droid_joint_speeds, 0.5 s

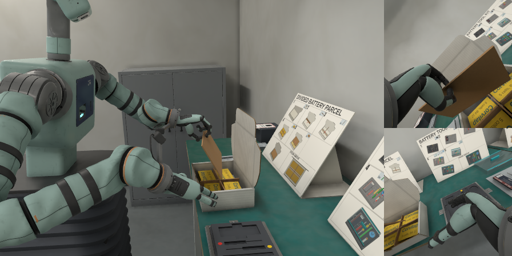R joints -7 55 1 134 67 -58 111, 410 -250 135, 27 84 -47, 81 -47 -36, 81, tips 13 -10 103, 18 89 104, 3 90 105. L joints 48 32 -59 130 23 -118 111, 470 48 175, 57 -2 -82, -82 3 -57, 0, tips 14 -30 90, 16 -42 92, 5 -38 53. Torso joints 237. Base. Camera 373 -940 463, 5 97 -25, 100 -6 -4

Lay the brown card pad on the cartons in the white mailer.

[0.00, 0.00, 0.00, 0.01, 0.00, -0.01, 0.01, 0.00, 0.000, 0.000, 0.000, 0.000, 0.000, 0.000, 0.000, 0.000, 0.000, 0.10, -0.35, -0.07, -0.41, -0.16, -0.13, 0.13, 1.00, 0.000, 0.000, 0.000, 0.000, 0.002, -0.003, 0.000, 0.000, 0.000, -0.001, 0.000, 0.000, 0.000]
